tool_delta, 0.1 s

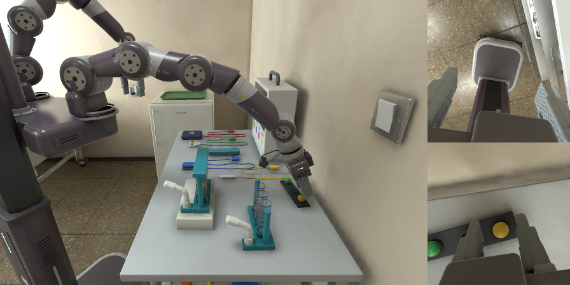R 276 424 614, 40 92 1, 2 0 -100, 41. L -376 214 1096, 0 100 0, 86 0 -52, 94. Base. Camera 482, -1 40 92, 100 1 0

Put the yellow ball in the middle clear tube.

R493499522499500499500 L501501500 B500500500
